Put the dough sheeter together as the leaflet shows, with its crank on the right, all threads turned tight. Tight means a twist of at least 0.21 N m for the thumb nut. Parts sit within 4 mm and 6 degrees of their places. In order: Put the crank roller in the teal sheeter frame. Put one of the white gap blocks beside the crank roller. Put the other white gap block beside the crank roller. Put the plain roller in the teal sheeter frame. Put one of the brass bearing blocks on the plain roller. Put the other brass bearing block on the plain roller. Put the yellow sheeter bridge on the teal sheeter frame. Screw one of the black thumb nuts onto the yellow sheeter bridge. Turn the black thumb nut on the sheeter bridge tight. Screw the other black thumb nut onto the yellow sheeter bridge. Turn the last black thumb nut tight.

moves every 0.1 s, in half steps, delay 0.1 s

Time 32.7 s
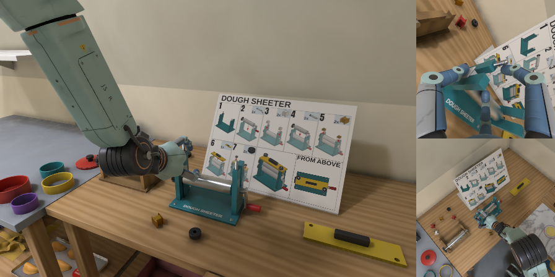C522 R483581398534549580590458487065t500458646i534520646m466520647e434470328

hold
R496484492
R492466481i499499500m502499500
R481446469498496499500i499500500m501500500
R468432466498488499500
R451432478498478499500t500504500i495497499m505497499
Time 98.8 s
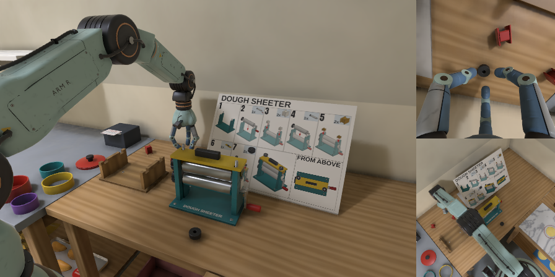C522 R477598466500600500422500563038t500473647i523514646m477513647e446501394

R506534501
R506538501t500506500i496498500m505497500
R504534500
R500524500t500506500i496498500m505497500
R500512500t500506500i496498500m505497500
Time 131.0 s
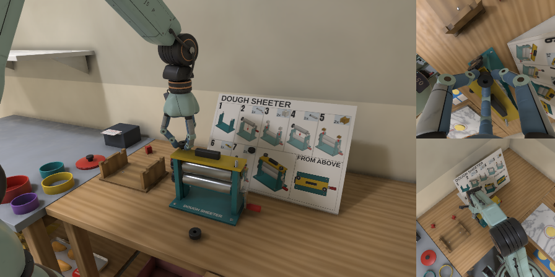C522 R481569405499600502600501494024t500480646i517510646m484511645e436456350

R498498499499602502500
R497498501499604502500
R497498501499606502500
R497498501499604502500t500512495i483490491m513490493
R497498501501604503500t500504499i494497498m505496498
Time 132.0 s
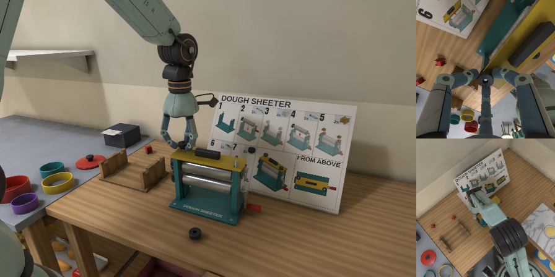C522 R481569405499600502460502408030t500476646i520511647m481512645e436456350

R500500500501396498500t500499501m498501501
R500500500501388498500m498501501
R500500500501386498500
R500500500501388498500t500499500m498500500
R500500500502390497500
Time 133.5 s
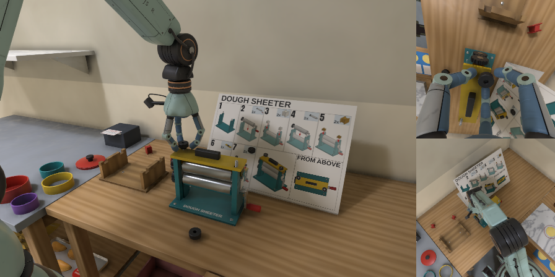C522 R481569405498600502548499588037t500473647i523513646m477513646e436456350

R500500500502390497500
R500500500499388497500
R500500500499388497500
R500500500501390498500
R500500500502390497500
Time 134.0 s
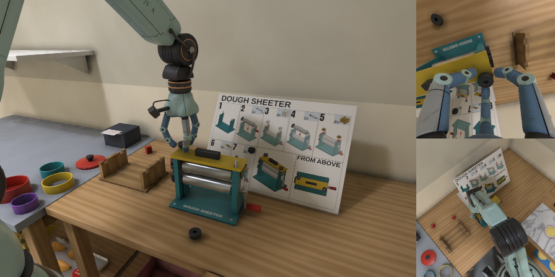C522 R481569405499600502448498585037t500473647i523513646m477513646e436456350

R500500500502390497500
R500500500501388498500
R500500500501388498500
R500500500502388497500t500505500i496498500m504498500
R500500500502388497500
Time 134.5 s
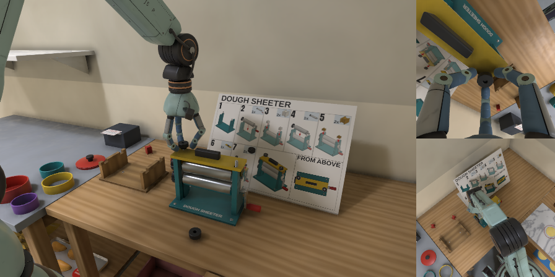C522 R481569405499600502400499498037t500473647i523513646m477513646e436456350

R500500500501396498500t500505500i496498500
R500500500501434498500t500505500i496498500m504498500
Rt500500499i496498500m504498500
R500500500500496500500t500502500i499499500m501500500
R500500500t500509496i490494495m509495495
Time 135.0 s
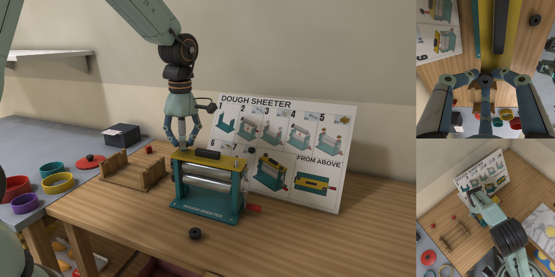C522 R481569405499600502419500442028t500477647i518511647m481511647e436456350

Rt500517493i482489490m518490490
R500500500500508500500t500518491i480488487m520488488
R500500500500544500500t500516492i481489488m518489489
R500498500499582502500i482489489m517489490
R500498500498600503500
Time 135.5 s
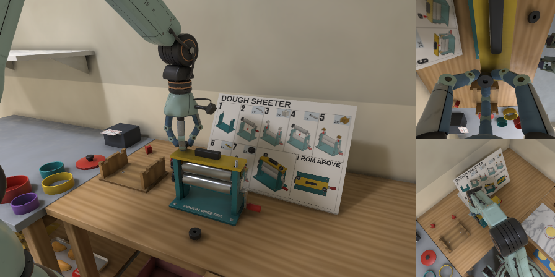C522 R481569405499600502408500460024t500480646i517510646m483510646e436456350

R500498500498606503500m518489490
R500498500499604502500i481489489
R498498499499602502500
R498498499499604502500
R500498500498604503500
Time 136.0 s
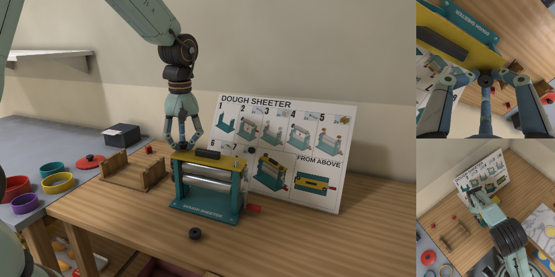C522 R481569405499600502416498554024t500480646i517510646m483511646e436456350

R500498500498604503500
R498498499499604502500
R498498499499604502500
R498498499501602503500
R498498499500604504500i481487489m518488489
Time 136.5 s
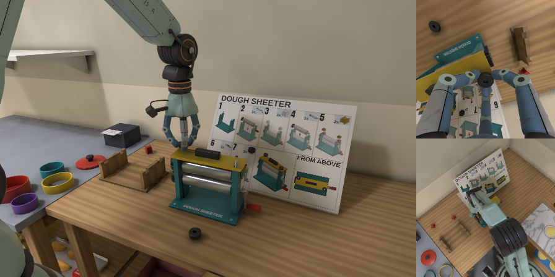C522 R481569405499600502497498600024t500480646i517510646m483511646e436456350

R498498499498606503500
R500498500498606503500
R498498499499606502500
R498498499499604502500
R498498499501604503500
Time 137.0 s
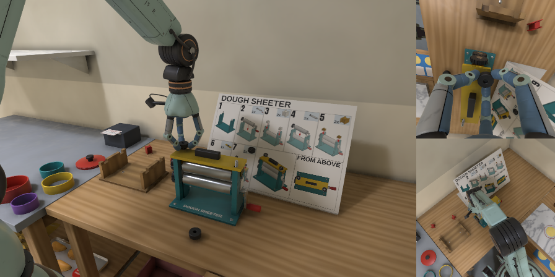C522 R481569405499600502582500557024t500480646i518510646m483511645e436456350

R498498499501604503500
R498498499499604502500t500515493i480488488m516487490
R498500499498604503500
R498498499498606503500
R498498499499604502500
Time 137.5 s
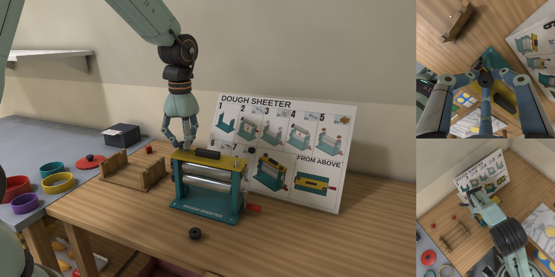C522 R481569405499600502593502464024t500480646i518510646m483511645e436456350

R498498499499604502500
R498498499501602503500
R498498499501604503500t500512495i485491491m512491493
R497498501499604502500t500504498i495497497m504497498
R499500502498602503500t500499500i501501500m499501500
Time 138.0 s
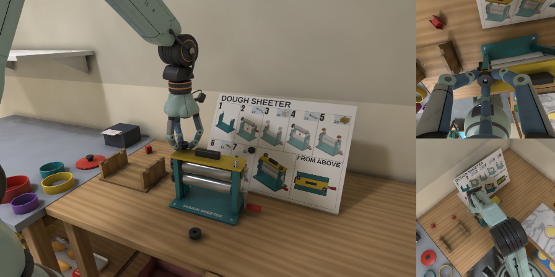C522 R481569405499600502523503403024t500479646i518509646m483510645e436456350

R500500500498604503500t500497500i502502500m497501500
R500500500499590502500t500496500i503502500m496502500
R500500500500514500500m497501500
R500500500501434498500i503502500
R500500500501396498500t500499500m498501501
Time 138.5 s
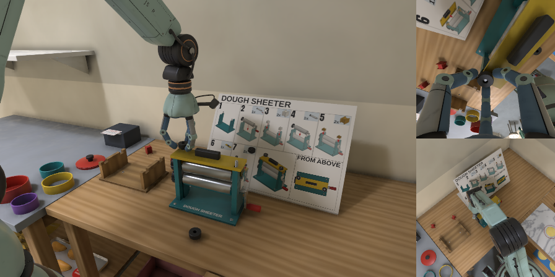C522 R481569405499600502471502404033t500475646i522512646m480513646e436456350

R500500500502390497500t500499500
R500500500502388497500t500499500m498500501
R500500500501388498500t500499500i500501500m498500500
R500500500501390498500
R500500500501390498500
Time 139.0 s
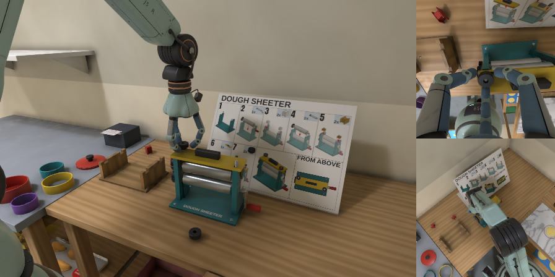C522 R481569405499600502569502427037t500473646i523513646m477513646e436456350

R500500500502390497500
R500500500502388497500
R500500500501388498500
R500500500501388498500
R500500500501390498500
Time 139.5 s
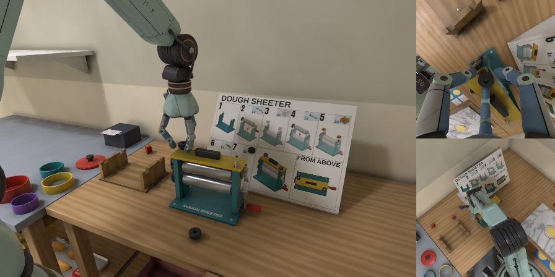C522 R481569405499600502597501522038t500473646i523513646m477513646e436456350

R500500500502388497500
R500500500502388497500
R500500500501388498500
R500500500499390497500
R500500500500390496500
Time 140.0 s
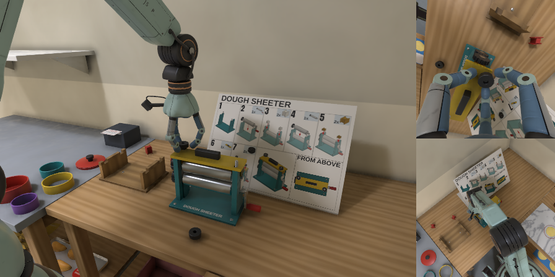C522 R481569405498600502529498596038t500473646i523513646m477513646e436456350

R500500500501390498500
R500500500501388498500
R500500500501388498500
R500500500502390497500
R500500500502388497500
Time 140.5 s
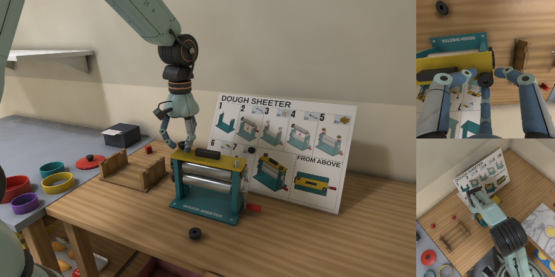C522 R481569405499600502432497573038t500473646i523513646m477513646e436456350

R500500500501390498500
R500500500501388498500
R500500500502388497500t500505500i496498500m504498500
R500498500502390497500
R500500500501396498500t500505500i496498500
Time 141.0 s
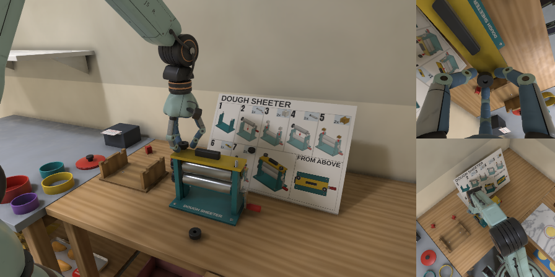C522 R481569405499600502403499477034t500476647i522513646m478513646e436456350

R500500500501436498500i496498500m504498500
Rt500499500i496498500m504498500
R498500499500496500500t500501500i499499500m501499500
Rt500509497i491494496m508495496
Rt500517492i483490490m517491490
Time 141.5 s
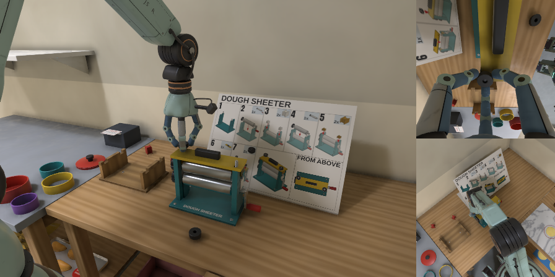C522 R481569405499600502419500442028t500477647i518511647m481510647e436456350

R500500500500508500500t500520490i479488487m521489487
R500500500500546500500t500518491i481489488m519489489
R500498500499588502500t500517492
R500498500498608503500i480489488
R500498500498612503500m519488489
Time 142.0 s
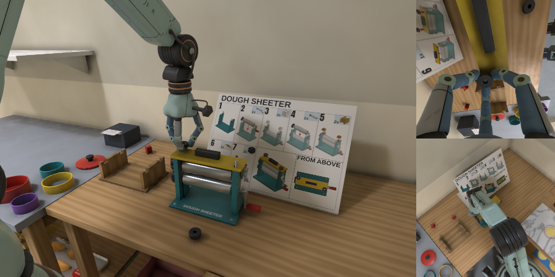C522 R481570405499600502402499482024t500480646i517510646m483510645e436456350

R498498499499612502500t500517492
R498498499499612502500
R500498500498610503500
R500498500498612503500
R500498500499612502500
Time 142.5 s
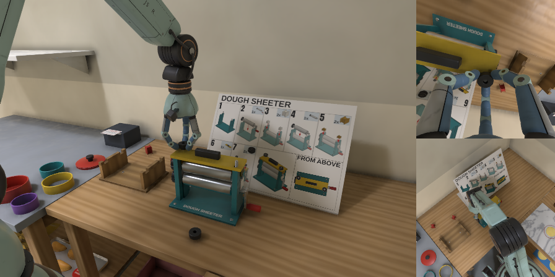C522 R481570405499600502435498576024t500480646i517510646m483510646e436456350

R498498499499612502500
R498498499500612504500
R500498500500612504500
R498498499499612502500
R498498499499610502500
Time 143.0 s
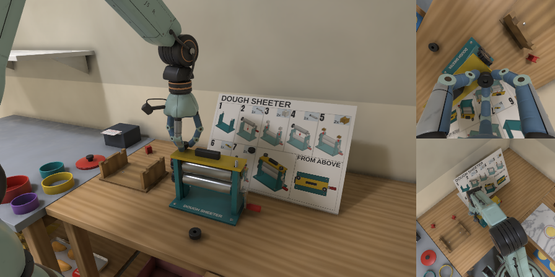C522 R481570405499600502525498597024t500480646i517510646m483511646e436456350

R498498499500612504500m518487489
R498498499500612504500
R498498499499610502500
R498498499499610502500
R498498499501612503500
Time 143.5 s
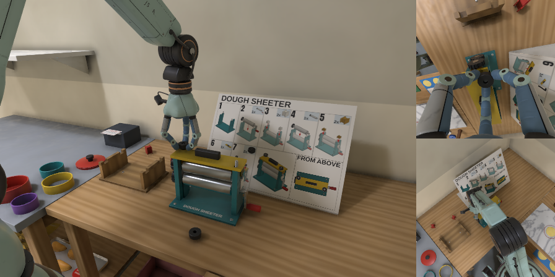C522 R481570405499600502598500518024t500480646i517510646m483511645e436456350

R498498499500612504500
R498498499498610503500
R498498499499612502500
R498498499499612502500
R498498499501610503500t500512495i485491492m513490493
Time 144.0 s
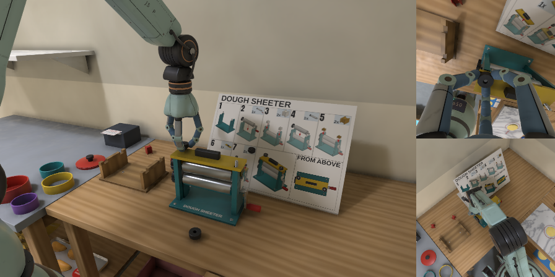C522 R481570405499600502565502424024t500480646i517510646m483510645e436456350

R498498499499612502500t500504498i494497498m505496498
R498498499499612502500t500499500i501501500m499501500
R500500500499612502500t500497500i502502500m497502500
R500500500501596503500t500497500i503503500m496502500
R500500500499520502500
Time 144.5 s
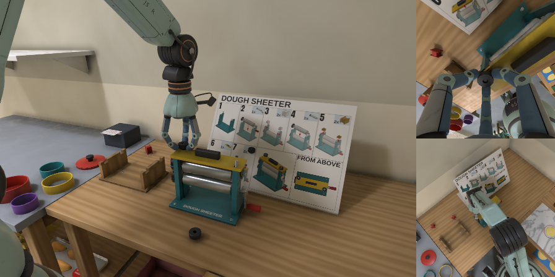C522 R481570405499600502468502405029t500477647i520511646m481512646e436456350

R500500500500436500500t500498500
R500500500501396498500t500498500i502501500m498500501
R500500500502390497500m498500501
R500500500502390497500
R500500500501388498500t500499500
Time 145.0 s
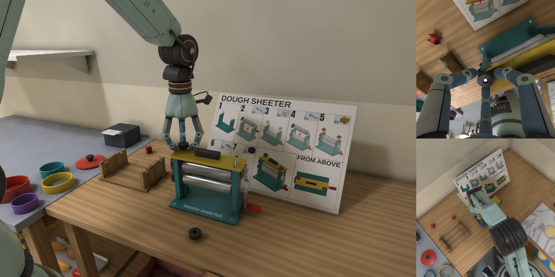C522 R481570405499600502532502405036t500474647i523513646m478513646e436456350

R500500500501388498500m499501500
R500500500501390498500
R500500500502390497500
R500500500502388497500
R500500500501388498500
